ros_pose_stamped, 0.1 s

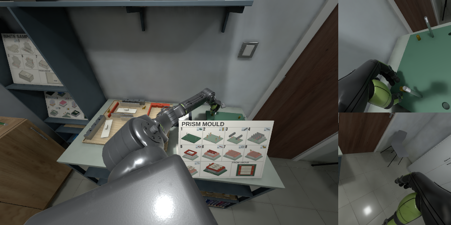R 331 -379 1210, 0 0 -100, 100 1 0, 96, tips 15 -12 123, 21 106 124, 4 106 125, -13 107 122, -28 104 102. L 607 504 867, 6 4 -100, -97 -21 -7, 22, tips 15 -29 125, 23 -65 125, 6 -65 125, -10 -40 66, -21 -39 60. Base. Head 66 43. Camera 57 75 1433, 30 67 -68, 91 -41 0
right_pose: {position: {x: 0.3314, y: -0.3791, z: 1.2101}, orientation: {x: 0.704, y: 0.710, z: 0.001, w: 0.001}}
right_gripper: {position: 0.0960}
right_thumb: {thumb_x: 0.0150, thumb_y: -0.0120, thumb_z: 0.1231}
right_index: {index_x: 0.0211, index_y: 0.1057, index_z: 0.1242}
right_middle: {middle_x: 0.0040, middle_y: 0.1063, middle_z: 0.1253}
right_ring: {ring_x: -0.0125, ring_y: 0.1067, ring_z: 0.1216}
right_little: {little_x: -0.0281, little_y: 0.1044, little_z: 0.1022}
left_pose: {position: {x: 0.6071, y: 0.5044, z: 0.8671}, orientation: {x: -0.779, y: 0.626, z: -0.013, w: 0.033}}
left_gripper: {position: 0.0217}
left_thumb: {thumb_x: 0.0151, thumb_y: -0.0286, thumb_z: 0.1249}
left_index: {index_x: 0.0234, index_y: -0.0653, index_z: 0.1251}
left_middle: {middle_x: 0.0062, middle_y: -0.0654, middle_z: 0.1251}
left_ring: {ring_x: -0.0099, ring_y: -0.0403, ring_z: 0.0661}
left_little: {little_x: -0.0214, little_y: -0.0387, little_z: 0.0598}
base: {forward: 0.0000, left: 0.0000, turn_left: 0.000}
head: {pan: 1.150, tilt: 0.752}

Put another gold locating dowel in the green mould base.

right_pose: {position: {x: 0.3310, y: -0.3792, z: 1.2102}, orientation: {x: 0.704, y: 0.710, z: 0.001, w: 0.001}}
left_pose: {position: {x: 0.5825, y: 0.5059, z: 0.9050}, orientation: {x: -0.782, y: 0.622, z: -0.012, w: 0.033}}
left_gripper: {position: 0.0218}
left_thumb: {thumb_x: 0.0152, thumb_y: -0.0287, thumb_z: 0.1250}
left_index: {index_x: 0.0234, index_y: -0.0651, index_z: 0.1250}
left_ring: {ring_x: -0.0100, ring_y: -0.0406, ring_z: 0.0658}
left_little: {little_x: -0.0212, little_y: -0.0386, little_z: 0.0599}
